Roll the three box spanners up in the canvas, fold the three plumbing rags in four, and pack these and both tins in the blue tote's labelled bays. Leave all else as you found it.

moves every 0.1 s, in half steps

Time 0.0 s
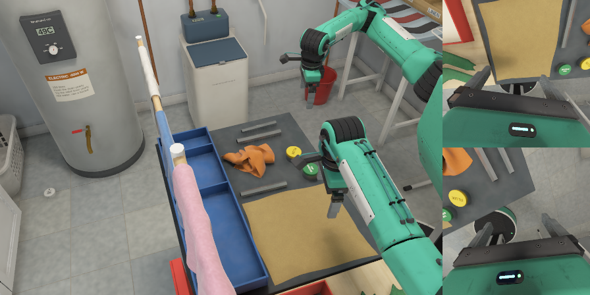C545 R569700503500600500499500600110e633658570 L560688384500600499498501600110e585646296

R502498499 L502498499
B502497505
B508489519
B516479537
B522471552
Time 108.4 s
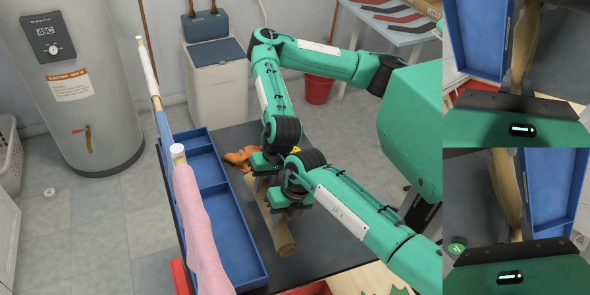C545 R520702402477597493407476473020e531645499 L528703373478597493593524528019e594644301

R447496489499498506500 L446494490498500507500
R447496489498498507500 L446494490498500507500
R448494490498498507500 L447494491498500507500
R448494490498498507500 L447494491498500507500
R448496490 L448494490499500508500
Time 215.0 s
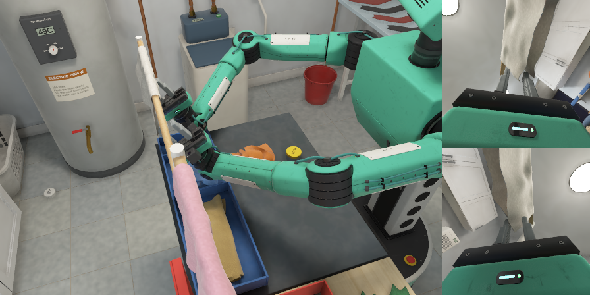C545 R444651464453413485583450524026e519672547 L460651415452413485417550475029e557661376

hold
hold
L503498500
R503496500500500500497
R503496500500500500496
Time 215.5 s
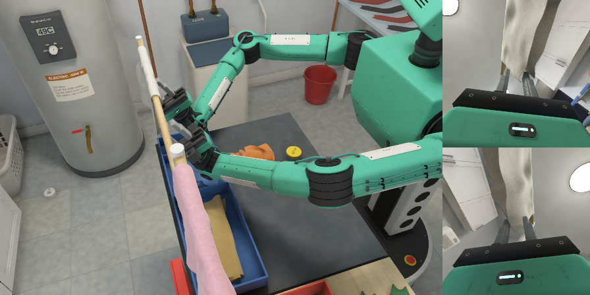C545 R444651464452413485583450525028e519672547 L460651415452413485417550475029e557661376

hold
R503498497500500500503
hold
hold
hold
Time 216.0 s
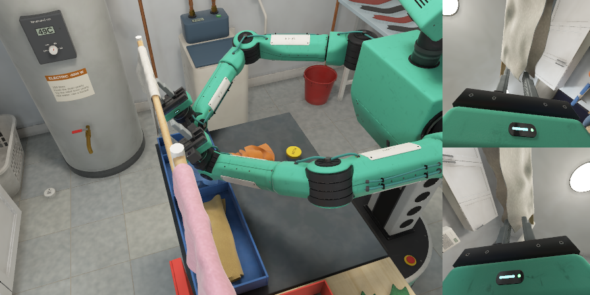C545 R444651464452413485583450525025e519672547 L460651415452413485417550475029e557661376

hold
hold
hold
hold
hold
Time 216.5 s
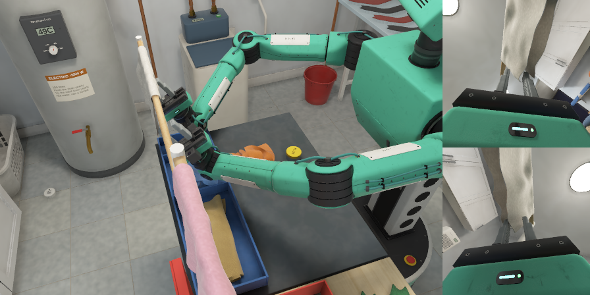C545 R444651464452413485583450525028e519672547 L460651415452413485417550475029e557661376

hold
hold
hold
hold
hold
R504498499500500500495 L504498499500500500494
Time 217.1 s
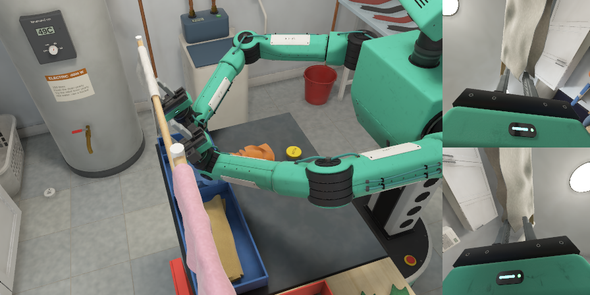C545 R444651464452413485583450525028e519672547 L460651415452413485417550475029e557661376

Re498496491
hold
hold
hold
hold
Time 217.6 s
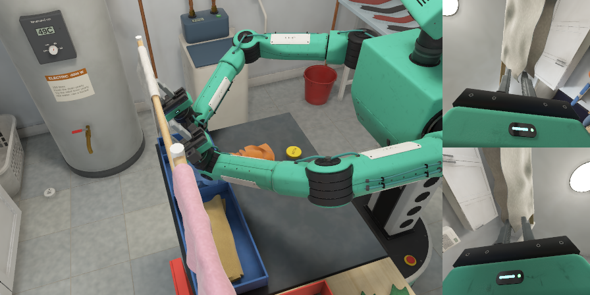C545 R444651464452413485583450525023e519671547 L460651415452413485417550475023e557660376

R504496499500500500495 L504496499500500500495
hold
R503498500
hold
hold
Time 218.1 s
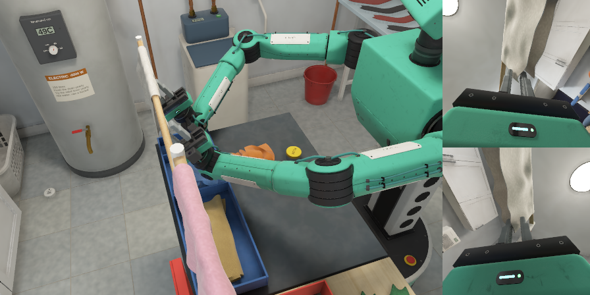C545 R444651465452413486583450525018e519671547 L460651415452413485417550475018e557660375

R503498497500500500495 L503498497500500500495
R504498499 L504498499
R504498499
L504498499
R503498497501500502496 L504498499500500500496
hold
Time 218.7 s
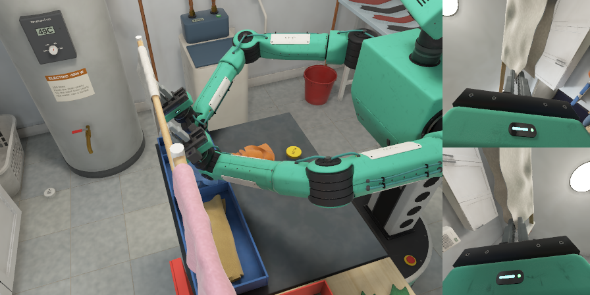C545 R444651464452413485583450524008e519671547 L460651415452413486417550475009e557660375

R504498499
hold
hold
R503498497500500500497 L503498497501500502497
hold
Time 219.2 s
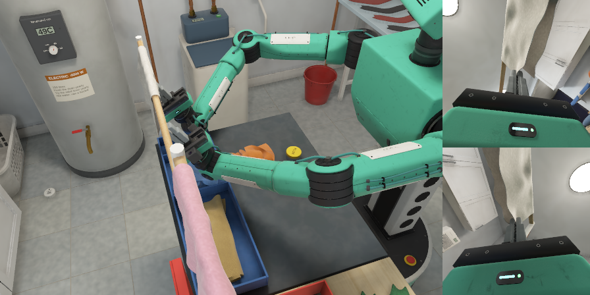C545 R444651465453413485583450524002e519671547 L460651415452413486417550475002e557660375

R504498499500500500505 L504500499500500500505
R503498500500500500495 L504498499500500500495
R503498500
R504498499
hold
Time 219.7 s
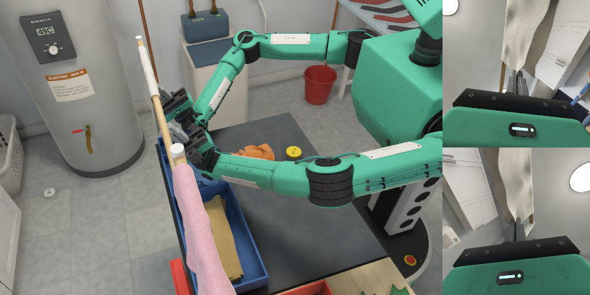C545 R444652465452413485583450524002e519671547 L460651415452413485417550475002e557660375

L504498499
hold
hold
L504498499
R508498501502500496500 L508498501500500497500
R515496503502500490500 L515498503502500490500
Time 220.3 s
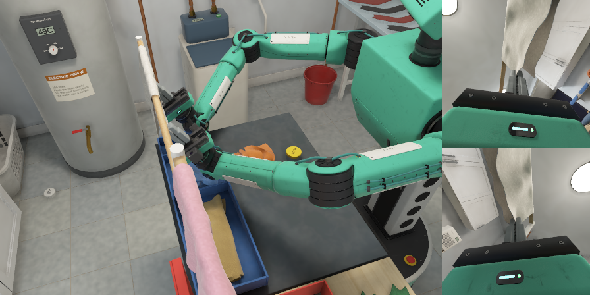C545 R445652465450415485582448524002e520671548 L461651415451414485418552475002e557660375

R530494509505500483500 L531498506506500482500
R543492512507500474500 L543498512508500475500
R548492512509500470500 L548498512507500471500
R548494512509500470500e521478555 L550498514507500471500e520470464
R551496513510500471500e521476552 L551498513509502470500e519472467
